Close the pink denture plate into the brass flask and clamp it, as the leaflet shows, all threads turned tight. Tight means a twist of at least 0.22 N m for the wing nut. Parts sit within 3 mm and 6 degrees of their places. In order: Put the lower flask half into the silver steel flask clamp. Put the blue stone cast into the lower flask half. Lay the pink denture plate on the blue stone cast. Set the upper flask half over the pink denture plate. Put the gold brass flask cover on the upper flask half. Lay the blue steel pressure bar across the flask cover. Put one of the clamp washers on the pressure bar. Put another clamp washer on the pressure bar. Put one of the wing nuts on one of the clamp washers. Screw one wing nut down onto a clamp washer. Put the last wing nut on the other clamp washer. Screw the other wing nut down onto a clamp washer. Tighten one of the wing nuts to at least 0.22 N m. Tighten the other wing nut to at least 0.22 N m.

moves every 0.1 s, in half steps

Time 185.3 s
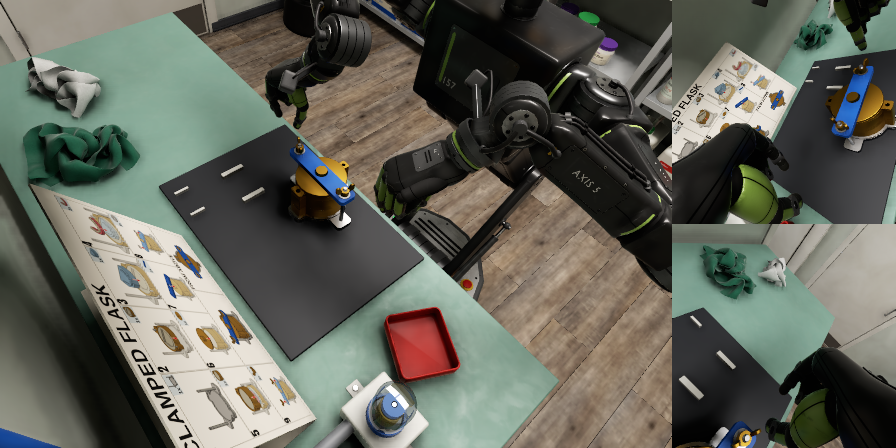C555 R487639413501600500421501562017t515524624i516569625m506543574r490541566l478539559e497572470 L535632357501600500600499506017t515475624i515431626m506457574r490460566l479461560e623613329

hold
hold
hold
R494494509500488500500 L494500509500490500500
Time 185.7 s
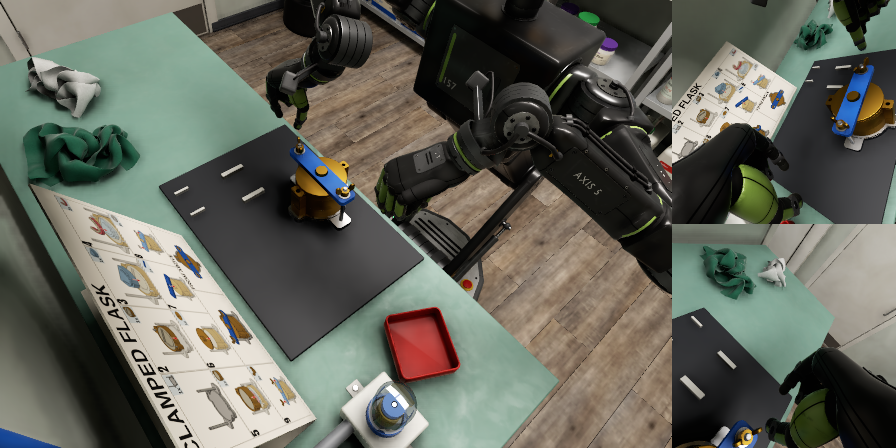C555 R487639412501600500422501562017t515524624i516569625m506543574r490541566l478539560e497572470 L535632356500600500600500506017t515475624i515431626m506457574r490460566l479461560e623613329

R489492516500476500500 L489506516500476500500
R481488527498462500500 L481510527498464500500
R476484534498450500500 L476514534498452500500
R471480539500442500500 L470516541500442500500
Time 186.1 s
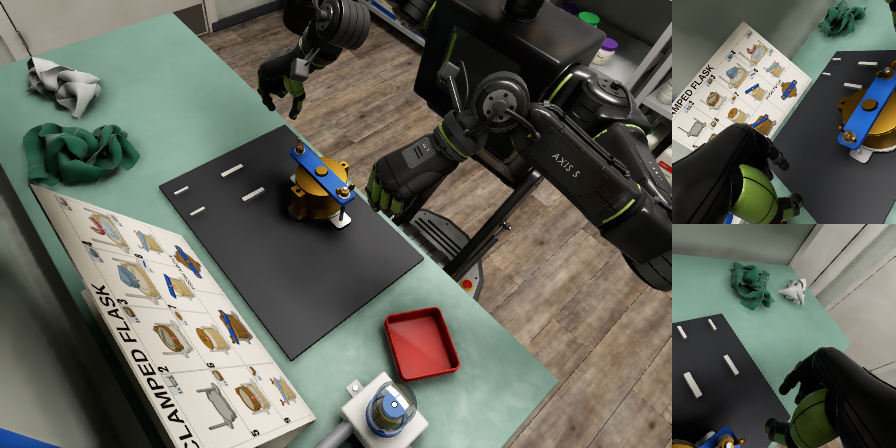C555 R483637417501600499408501538017t515524624i516569625m506543574r490541566l478539560e493572481 L531635361501600500595499532017t515475624i515431626m506457574r490460566l479461560e615610330

R468478541500436500500e482516602 L468520543500436500500
R468478541498432500500e484526611 L466520543500434502500
R468480541498434500500e486538611 L466520543500434502500e405460542
R473480538500438500500e490544600 L468520545500432500500e411440555
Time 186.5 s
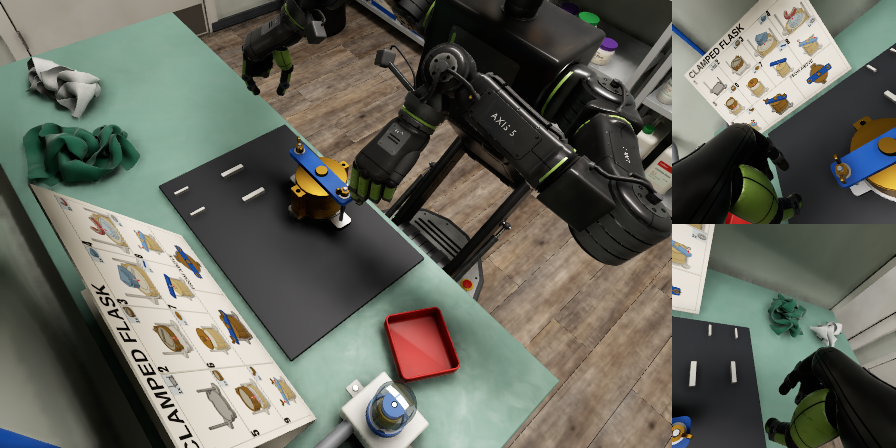C555 R476633426501600499401501490017t515524624i516569625m506543574r490541566l478539560e490577505 L523639370501600500569500572017t515475624i515431626m506457574r490460566l479461560e596604336

R478482533500446500500e495546582 L470520543500434500500e417430566
R484486523500460500500e498538559 L473518538498440500500e429438569
R489490514500472500500e500526536 L478514531500448500500e442450565
R497492506500486500500 L484510522500462500500e460462552
